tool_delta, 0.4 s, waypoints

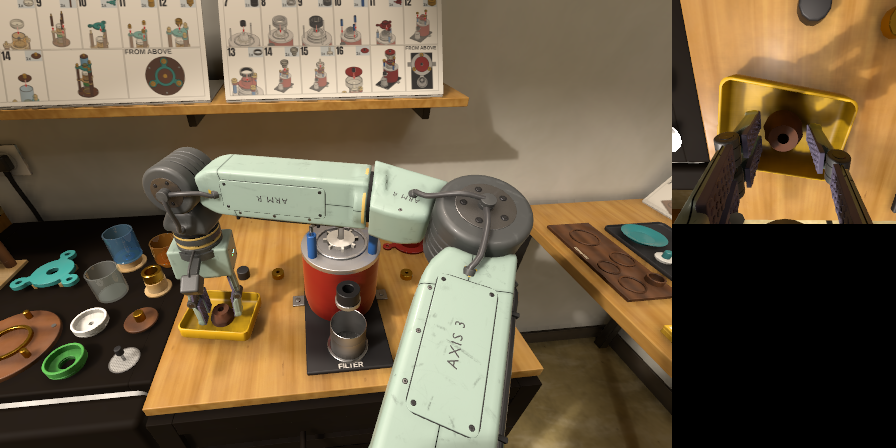R -200 442 379, 0 100 0, 99 0 11, 44. Base. Head -1 35. Camera 475, 0 57 82, 100 0 0

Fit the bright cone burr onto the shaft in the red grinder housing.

R530524463500503500520 E500500
